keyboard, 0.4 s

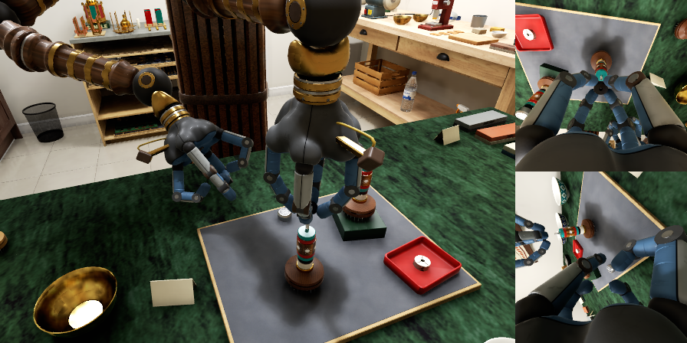R -71 404 537, 57 62 -54, 13 58 80, 15, tips 0 0 178, 35 0 132, 0 34 132, -34 0 132. L 71 333 405, 0 100 0, -32 0 -95, 23, tips 0 20 179, 22 0 178, 0 -22 179, -21 0 178. Base. Camera 527, -2 55 83, 100 3 0

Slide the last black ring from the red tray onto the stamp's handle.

R> x1 L> f25 x15
